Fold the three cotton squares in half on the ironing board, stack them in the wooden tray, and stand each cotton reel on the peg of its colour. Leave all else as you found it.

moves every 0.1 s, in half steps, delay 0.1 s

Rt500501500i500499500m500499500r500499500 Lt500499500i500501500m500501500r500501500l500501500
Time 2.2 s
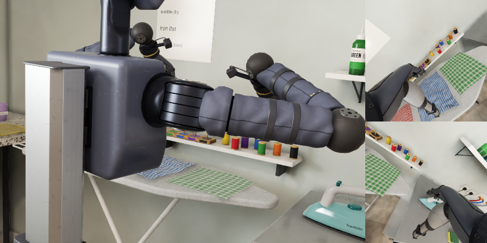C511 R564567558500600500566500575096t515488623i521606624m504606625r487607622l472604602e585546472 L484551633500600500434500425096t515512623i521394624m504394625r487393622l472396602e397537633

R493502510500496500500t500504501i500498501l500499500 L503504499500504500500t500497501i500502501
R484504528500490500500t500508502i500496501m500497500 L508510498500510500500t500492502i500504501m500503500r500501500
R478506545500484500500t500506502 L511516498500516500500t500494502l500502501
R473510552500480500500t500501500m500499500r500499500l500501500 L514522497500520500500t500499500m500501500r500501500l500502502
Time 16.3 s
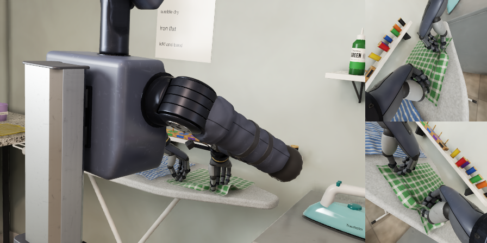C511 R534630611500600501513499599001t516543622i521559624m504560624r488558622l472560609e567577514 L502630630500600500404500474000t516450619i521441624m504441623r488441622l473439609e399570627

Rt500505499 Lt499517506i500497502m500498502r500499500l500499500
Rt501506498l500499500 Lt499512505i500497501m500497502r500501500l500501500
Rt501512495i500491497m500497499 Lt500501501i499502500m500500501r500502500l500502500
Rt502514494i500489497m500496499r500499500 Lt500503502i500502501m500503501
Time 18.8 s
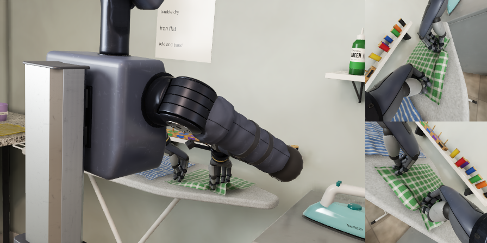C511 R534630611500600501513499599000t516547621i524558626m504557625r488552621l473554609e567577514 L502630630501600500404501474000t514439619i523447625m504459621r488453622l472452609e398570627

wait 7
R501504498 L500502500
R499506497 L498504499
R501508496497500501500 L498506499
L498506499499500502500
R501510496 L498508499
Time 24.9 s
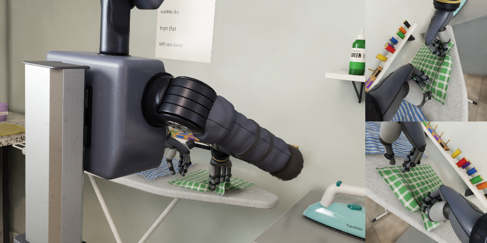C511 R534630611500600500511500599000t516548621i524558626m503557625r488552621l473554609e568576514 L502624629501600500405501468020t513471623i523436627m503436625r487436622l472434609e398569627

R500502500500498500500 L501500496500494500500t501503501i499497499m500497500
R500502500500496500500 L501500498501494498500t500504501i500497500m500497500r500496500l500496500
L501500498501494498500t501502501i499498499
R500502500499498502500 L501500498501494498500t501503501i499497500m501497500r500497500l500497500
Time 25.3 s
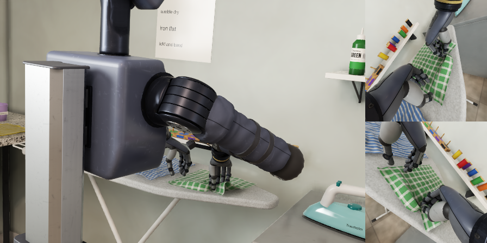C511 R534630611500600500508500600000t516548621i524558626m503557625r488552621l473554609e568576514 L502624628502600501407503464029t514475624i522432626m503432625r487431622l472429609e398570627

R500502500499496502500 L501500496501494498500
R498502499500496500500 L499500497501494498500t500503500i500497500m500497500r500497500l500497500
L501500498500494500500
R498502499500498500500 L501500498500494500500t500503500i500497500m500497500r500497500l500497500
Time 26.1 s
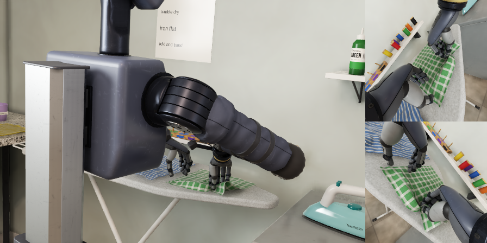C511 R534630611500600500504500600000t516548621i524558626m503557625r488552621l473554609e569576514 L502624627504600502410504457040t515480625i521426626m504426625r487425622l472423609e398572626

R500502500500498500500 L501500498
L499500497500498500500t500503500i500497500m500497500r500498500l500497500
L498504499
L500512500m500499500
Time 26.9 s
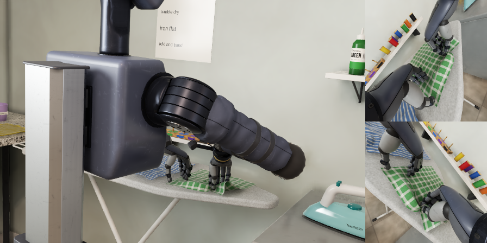C511 R534630611500600500503500600000t516548621i524558626m503557625r488552621l473554609e569575514 L502630627504600502411504454049t515485624i521421626m504421625r487422622l472419609e399575625

hold
Lt502500500
Lt502499500i500501500r500503500l500503500
L499510502t502492500i500504500m500502500r500505500l500506500
Lt502485498i500508499m500504499
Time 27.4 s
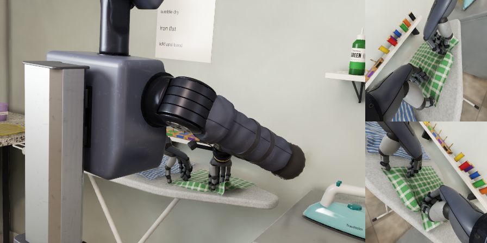C511 R534630611500600500503500600000t516548621i524558626m503557625r488552621l473554609e569575514 L502630626503600502411504454048t514485624i521422626m504422625r487423622l472421609e399575625

Lt502480497i500510498m500505499r500503500l500504500
Lt502479496i500509498m500505499r500503500l500503500
Lt501489498i500505499m500505499r500504500l500504500
Rl500499500 Lt501498500i500501500m500503500r500505500l500505500
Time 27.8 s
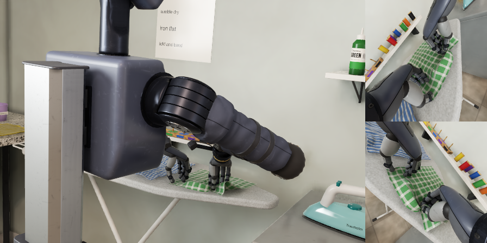C511 R534630611500600500503500600000t516548621i524557626m503557625r488552621l473554609e569575514 L502631626503600502411504454022t515467621i521433624m504427624r487428622l472427609e399575625

Lt500504502i500499501m500503501r500505500l500505500
Lt500506502m500501501
Lm500502500r500503500l500502500
Ll500502500
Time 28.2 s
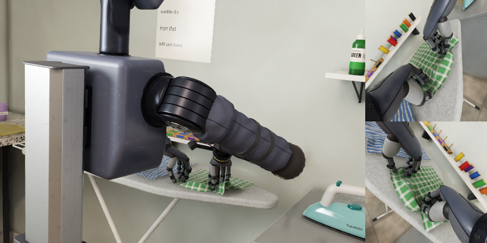C511 R534630611500600500503500600000t516548621i524557626m503557625r488552621l473553609e569575514 L503630627504600503411505454021t516467622i521433624m504430625r487435622l472433610e399575625

Lt500507502i500498501m500500501r500499500l500499500
Lt499510503i500496501m500498501r500494500l500495500
L498506499500500500500t499512503i500494501m500497501r500492500l500492500
Lt499512502m500496500
L497508501t500514502m500498500
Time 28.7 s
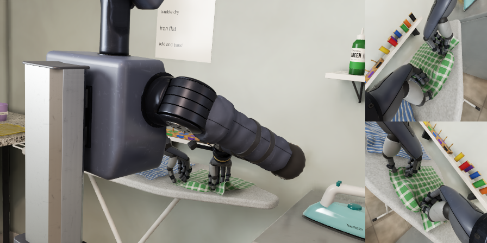C511 R534630611500600500503500600000t516548621i524557626m503557625r488552621l473553609e569575514 L503630626505600503411505454026t515469623i521428626m504428626r487428622l472426610e399575624

Lt500515502
Lt500515502
Li500501500m500502500r500501500l500501500
Lt500513501
Lt500506501i500503500m500503500r500503500l500503500
Lt500498500i500503499m500501499r500506500l501506500
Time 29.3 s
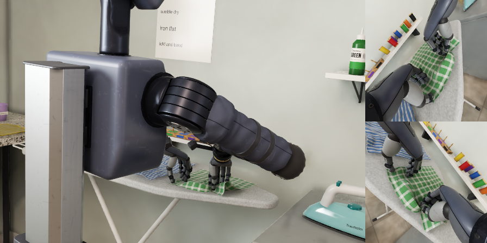C511 R534630611500600500503500600000t516548621i524557626m503557625r488552621l473553609e569575514 L503630627505600503411505455033t515476624i521429626m504429625r487428622l472426610e399575625

Lt501489498i500506499m500502499
Lt502482496i500509498m500504499
Lm500504499r500502500
Lt501485496i500507498m500505499r500503500l500503500
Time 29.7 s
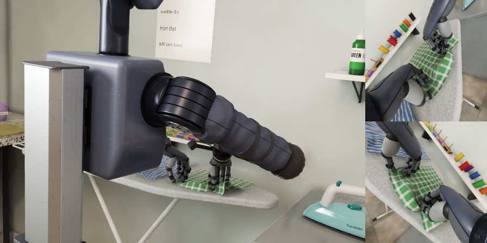C511 R534630611500600500503500600000t516548621i524557626m503557625r488552621l473553609e569575514 L502630626504600502411505454016t516464622i521436624m504432624r487433622l473431610e399575624

Lt500496499i500504499r500504500l500504500
Lt499503502i500501501m500502501
Lt499507503i500498501r500503500l500503500
Lt499507503i500498501r500501500
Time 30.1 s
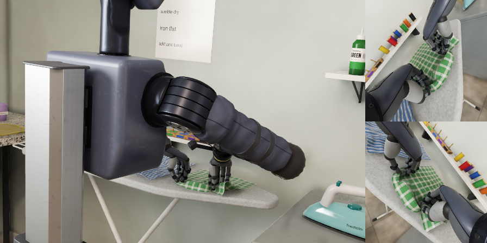C511 R534630611500600500503500600000t516548621i524557626m503557625r488552621l473553609e569575514 L503631627505600503411506455008t516460621i521439624m504435624r487438622l473436610e399576624

Lt499508502i500496501m500500501r500499500l500499500
Lt499509503r500497500l500497500
Lt499510502i500497501
Lt500504501r500503500l500503500
Lt500497499i500503499m500502499
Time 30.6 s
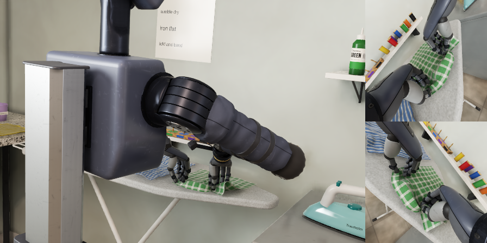C511 R534630611500600500503500600000t516548621i524557626m503557625r488552621l473553609e569575514 L503630627505600503411506455013t515463622i521436625m504435625r487436622l473435610e399576624

Lt501490497i500507498m500503499
Lt502486496i500509498m500504499
Lt503480491i500511496m500506498
Lt502483492i499510496m500507498r500501500l500501500
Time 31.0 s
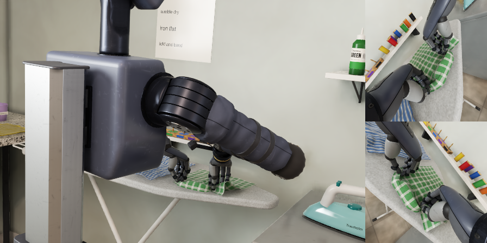C511 R534630611500600500503500600000t516548621i524557626m503557625r488552621l473553609e569575514 L503631627505600503411505455000t516455620i521442624m504438624r487440622l473438610e399576624

Lt502481490i499512495m500507498r500502500l500502500
Lt502482491i499513496r500502500
Lt503477487i500517494m500504499r500502500l500502500
Lt503478488r500502500l500502500
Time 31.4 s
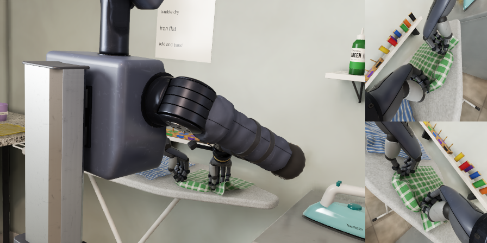C511 R534630611500600500503500600000t516548621i524558626m503557625r488552621l473553609e569575514 L502631626505600503411505454000t516453620i521441624m504445622r487442622l473440610e399576624

Lt504475485i499519492m501505498r500502500l500502500
Lt503479488i498518493r500503500l500502500
Lt504477486i498519492m501507498l500502500
Li498520492
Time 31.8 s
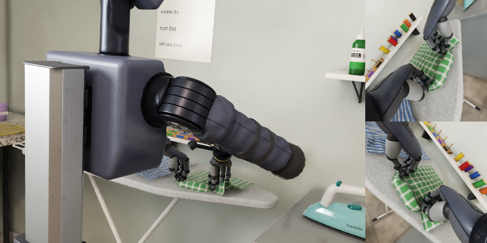C511 R534630611500600500503500600000t516548621i524557626m503557625r488552621l473553609e569575514 L503630627505600503411506454000t516449619i523442624m505445623r487445622l473442610e399575624

Lt504476485i497520491m500508497r500501500l500502500
Lt504475484i497520491r500502500
Ll500502500
Li499521491m500508497
hold
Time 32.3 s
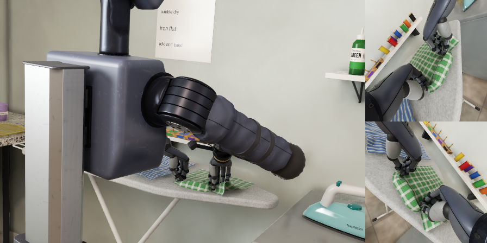C511 R534630611500600500503500600000t516548621i524558626m503557625r488552621l473553609e569575514 L503630626505600503411506455000t514447618i517442625m504448622r487447622l472445610e399576624

Li501523490r500501500
Ll500501500
L498506499499500502500t505479486m501505497
R500500500 L497504501t500511507i499503501m500500503r500505500l500506500
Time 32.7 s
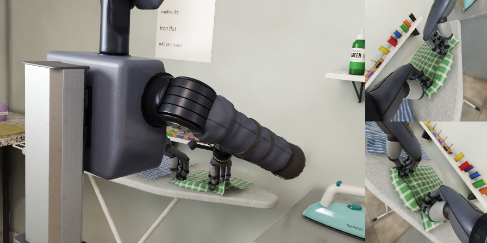C511 R534630611500600500503500600000t516548621i524558626m503557625r488552621l473553609e569575514 L503630626505600503411506455000t515444617i521443625m504449622r487448622l472446610e399576624

R499496502 L498498503i500503501
R501490503 L498494503i500505500m500502502
R502486501 L501488503t500505504i499509499m500503501
R500484500 L502482501i499510498m500503500
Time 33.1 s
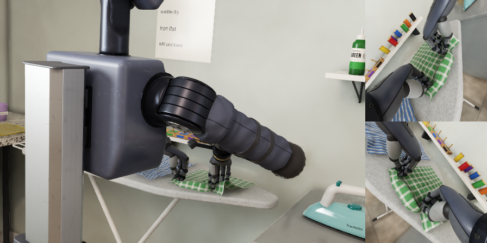C511 R534628611500600500503500600000t516548621i524557626m503557625r488552621l473553609e569575514 L502630627504600502411505454000t515449622i522442627m504451625r487453622l472451610e398575625

R500482500 L502480501i499511497
L500488500t501490495i498517494m501505497
L500496500t504474486i497525490m501509495
Lt500508501i499506498m500497499r500496500l500496500
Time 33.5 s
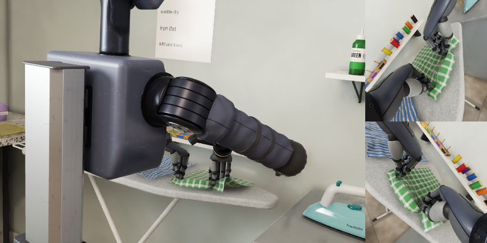C511 R534626611500600500503500600000t516548621i524557626m503557625r488552621l473553609e569574514 L503626627504600502411505454000t514448622i522444627m503453626r487453622l472451610e399574625

R500500500 Lt501509502m501497500
Lt501509501i500504499r500497500
Lt501498498i499509497m501500500
Lt500497498i499510497
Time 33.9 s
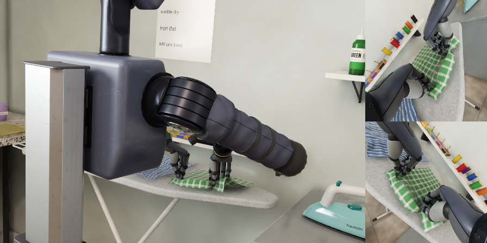C511 R534626611500600500503500600000t516548621i524557626m503557625r488552621l473553609e569574514 L503626627504600502411505454000t515451622i523445627m504452625r487449622l472448610e399574625

Lt499501500i499507498m500499500
Lt499504501i499504499m499498501
hold
Lt499503500
Lt499503500
Li500503499
L500494500t499504500i500502499m500496501l500499500
L498486499t498506501i500498500m499495501r500499500l500498500
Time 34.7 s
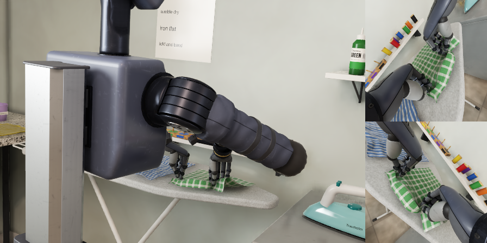C511 R534626611500600500503500600000t516548621i524557626m503557625r488552621l473553609e569574514 L503626627504600502411505454000t515453621i523447627m504453624r487449622l472448610e399574625

L499480497t498513502i501493501m499490502r500493500l499493500
L501480498i501493501r500495500l500495500
L501484498t500510501i500489501m500492500r500493500l500494500
L500490500t501502501i500488502m501498500r500498500l501498500
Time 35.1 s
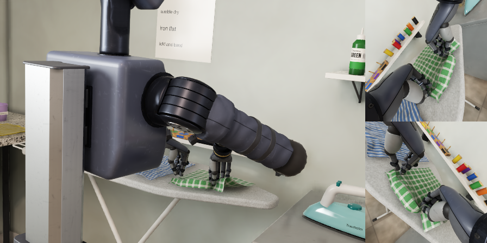C511 R534626611500600500503500600000t516548621i524557626m503557625r488552621l473553609e569574514 L503623626504600502411505454004t513464623i523446627m503444626r487444622l472442610e399573626

L498496499t501504501i499489501m501495500r500495500l500495500
L499498497t501500501i499497499m501499500r500499500l500498500
L499500497t501503500i500493499m500495499r500495500l500495500
Lt501500500i500499498m500499500r500499500l500499500
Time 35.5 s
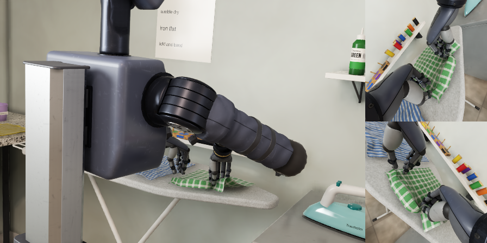C511 R534626611500600500503500600000t516548621i524557626m503557625r488552621l473553609e569574514 L503621626504600502411505454014t514468624i521439628m504439626r487440622l472437610e399572626

L499500497t501504500i500496498m500496500r500495500l500496500
L499500497500498500500t500501500i500500499m500499500r500499500l500499500
L499500497t500504501i499497499m500496500r500495500l500495500
L501500496t500501501i499499500m500498500r500498500l500498500
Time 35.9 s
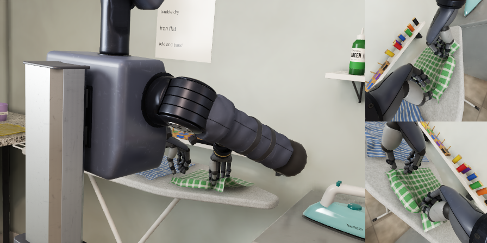C511 R534626611500600500503500600000t516548621i524557626m503557625r488552621l473553609e569574514 L502621626504600502411505454020t515471624i522435626m504436625r487436622l472434610e399572626

L501500496t500504501i500496500m500495500r500496500l500495500
L501500496t501500500i500499500m500499500r501500500l500500499
L499500497500498500500t501504500i500496500m500496500r500496500l500496500
L499500497t500500499i500499500m501500500r500499500l500500499
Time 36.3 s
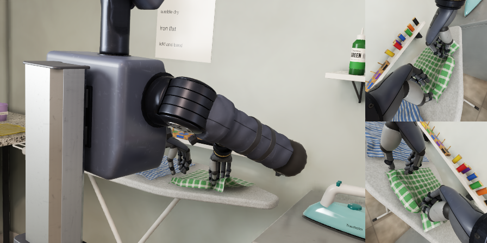C511 R534626611500600500503500600000t516548621i524557626m503557625r488552621l473553609e569574514 L503622625504600502412505453026t515473625i521433625m504432625r488432622l472431609e399573626

L499498497t500505500i500496500m500496500r500495500l500495500
L499498497t500501500i500499500m500499500r500499500l500499500
L499500497500498500500t500505500i500495500m500495500r500495500l500495500
L499500497t500501500i500499500m500499500r500500499l501500500
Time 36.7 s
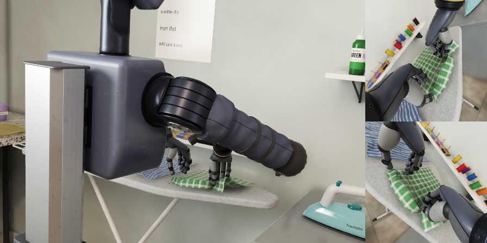C511 R534626611500600500503500600000t516548621i524557626m503557625r488552621l473553609e569574514 L502621624504600502412505453033t515477624i521429626m504429625r488429622l472427609e399573626

L499500497t500505500i500495500m500495500r500495500l500495500
L499500497t500501500i500500499m500499500r500499500l500499500
L499500497500498500500t500505500i500495500m500495500r500495500l500495500
Lt500501500i500499500m500500499r500499500l500499500
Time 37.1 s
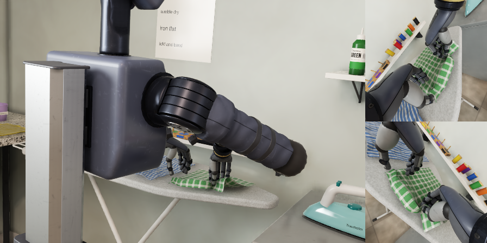C511 R534626611500600500503500600000t516548621i524557626m503557625r488552621l473553609e569574514 L502621624504600502412505452040t515480624i521426625m504425625r487425622l472423609e399573626

L501500498t500505500i500495500m500495500r500495500l500495500
Lt500501500i499500500m500499500r500499500l500499500
L500506500t500504500i500497500m500496500r500496500l500496500
L498514499r500498500
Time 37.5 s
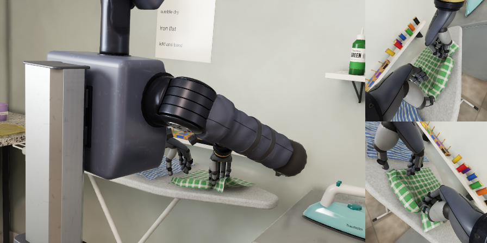C511 R534626611500600500503500600000t516548621i524557626m503557625r488552621l473553609e569574514 L502622624504600502413505451047t515484624i521422625m504422625r487421622l472420609e399574625

L498530499
L500550500i500499500
L500546500
L500522500
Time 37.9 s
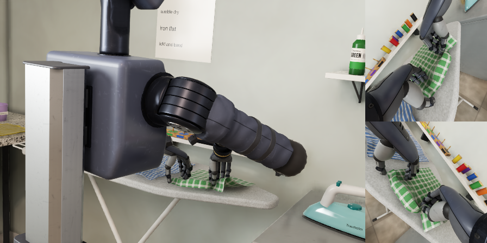C511 R534626611500600500503500600000t516548621i524557626m503557625r488552621l473553609e569574514 L502630624504600502413505451051t515486624i521420625m504420625r487420622l472417609e399576624

L498510499
Lt501500500
Lt501499500i500501500r500501500
L500508500501500498500t501497500r500506500l500506500
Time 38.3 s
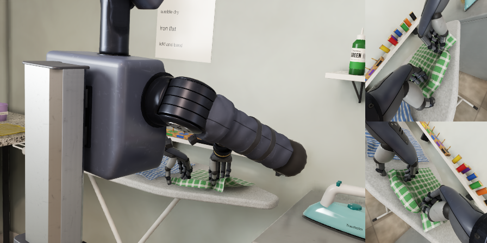C511 R534626611500600500503500600000t516548621i524557626m503557625r488552621l473553609e569574514 L502630624504600502413505451052t514487624i521420625m504420625r487420622l472417609e399577624

Lt501491500i500504500m500502500
Lt502483498i500508499m500504499
Lt503473495i500513498m500507499l500502500
L502508501502500497500t503473494i500512498m500508499r500503500l500503500
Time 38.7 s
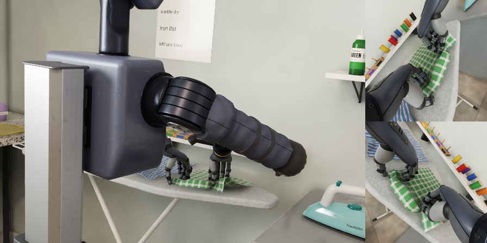C511 R534626611500600500503500600000t516548621i524557626m503557625r488552621l473553609e569574514 L502630623504600502413505451039t515478623i521427625m504423624r487425622l472423609e399577624

Lt500508502i500497501m500499501r500501500l500501500
L499502497i500492502m500499501r500499500l500499500
Lt498516504i500492502m500500502r500501500l500501500
L498506496500500500500t499513502i500498500m500502500r500501500l500501500
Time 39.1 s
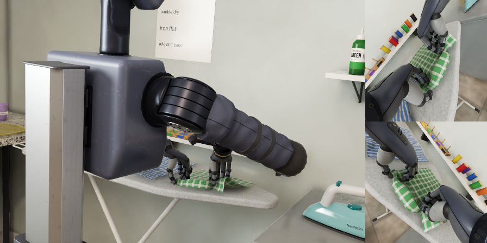C511 R534626611500600500503500600000t516548621i524557626m503557625r488552621l473553609e569574514 L503630623506600503413507451030t516471623i521427625m504425625r487426622l472424609e399578623

Lt499510502i500501500m500501500
L498508499500500500500t500503501i500502500m500501500r500505500l500505500
Lt500497500i500504500m500502500
L497508498501500498500t501487498i500508499m500504499
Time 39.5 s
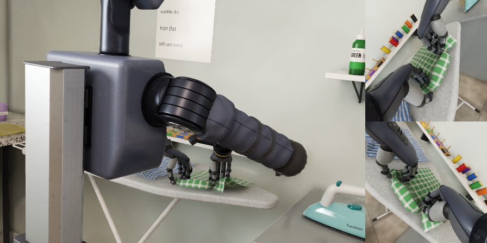C511 R534626611500600500503500600000t516548621i524557626m503557625r488552621l473553609e569574514 L503630623506600504413507451030t515473623i521428625m504428625r487431622l472429609e399578623

L498508499t502478494i500512497m500507498l500502500
L502508501t503475491i500513496m500508498r500502500l500502500
Lt501486495i500509498m500506499r500504500l500504500
L501500498501500498500t500498500i500504500r500505500l500504500
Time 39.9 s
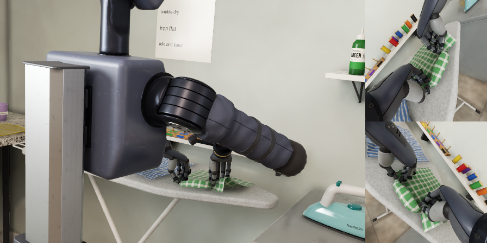C511 R534626611500600500503500600000t516548621i524557626m503557625r488552621l473553609e569574514 L503631623507600504413508452000t517453618i521439623m504435623r487434622l472432609e398578623

Lt499503502i500501500l500504500
L499502497t499503502i500502500m500501501r500504500l500504500
L501502498t499505503i500500501m500500501
L501502498500500500500
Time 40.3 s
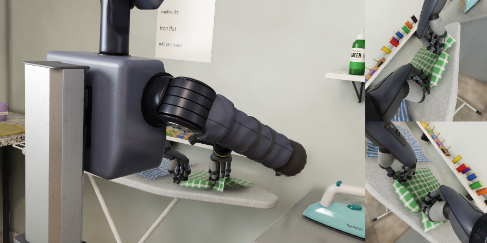C511 R534626611500600500503500600000t516548621i524557626m503557625r488552621l473553609e569574514 L503631623508600505413509452002t516456620i521440624m504438624r487438622l472436609e398578623

L501502498501500498500m500500501r500502500l500502500
Lt500500501i500501500m500501500r500502500l500502500
Lt500501501
Lt500503501i500500501m500501500r500502500l501502500
Lt500504501
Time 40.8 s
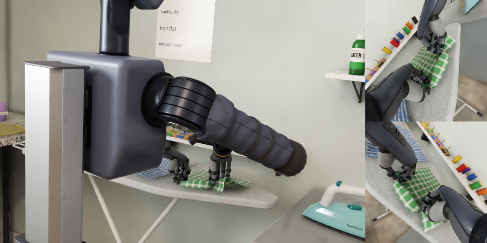C511 R534626611500600500503500600000t516548621i524557626m503557625r488552621l473553609e569574514 L504630623509599505413511452003t515458622i521442625m504439625r487442622l473440609e398579623

Lt500505502
Li500498501r500501500l500501500
Lt500505502
Li500498500
Lt500507502i500501500m500499501r500498500l500498500
L498504499t500508502i500501500m500503501
Lt500503501m500499500r500501500l500501500
L498504499t501497500i500504499m500501499r500503500l500503500
Lt501495499m500501499
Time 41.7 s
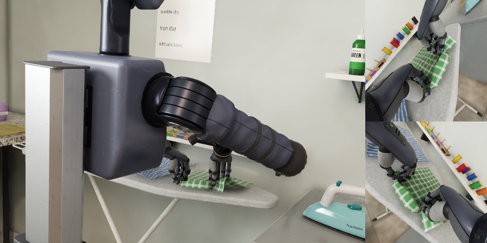C511 R534626611500600500503500600000t516548621i524557626m503557625r488552621l473553609e569574514 L504630623509599505413511452004t515459622i521441625m504439625r487443622l473441609e398579623

Lt502489497i500507498m500503499
Lt502487495i500508497m500504499l500501500
Lt503481491i499513495m500506498r500501500
L500502500l500501500
Lt504471483i499519492m501507497r500501500l500501500
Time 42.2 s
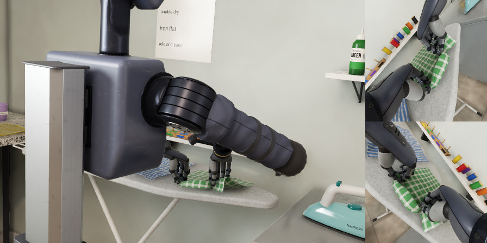C511 R534626611500600500503500600000t516548621i524557626m503557625r488552621l473553609e569574514 L503630623509599505413511452000t515456622i521443625m504442624r487445622l473443609e398579623

Lt505468480i499521490m501508496r500501500
Lt505468480l500501500
Li496521490
Li499522490m500508497
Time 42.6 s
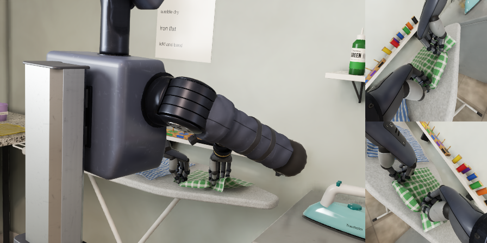C511 R534626611500600500503500600000t516548621i524558626m503557625r488552621l473553609e569574514 L504630623509599505413511452000t514453621i520442625m504443623r488446622l472444609e398579623

Li499523490r500501500
hold
R500498500 L499496502t506469480l500501500
R500494500 L498488503
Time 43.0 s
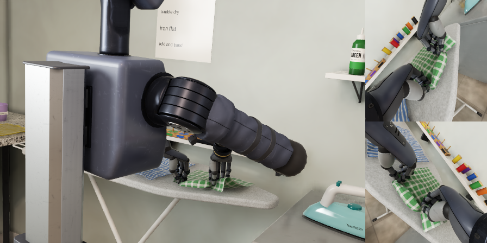C511 R534626611500600500503500600000t516548621i524558626m503557625r488552621l473553609e569574514 L504630623509599505413510452000t514453621i520442625m503444623r488447622l472445609e398579623

R500488500 L498480503m501508496
R500486500 L498472503t507468480
R501482498 L498466503
R501478498 L497464505
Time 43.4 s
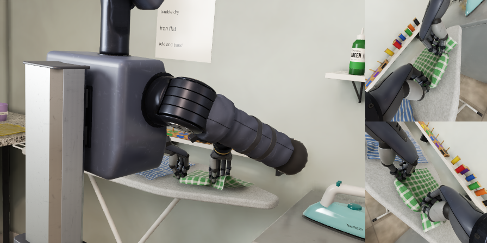C511 R534623611500600500503500600000t516548621i524558626m503557625r488552621l473553609e570573514 L503625623509599505413510452000t514453621i520442625m503444623r488447622l472445609e398577623

R500476500 L497464508499500502500i500524489e500476512
R502474501 L499464509498500503500
R502470501 L501464510497500505500
R502468501 L501464513497500505500
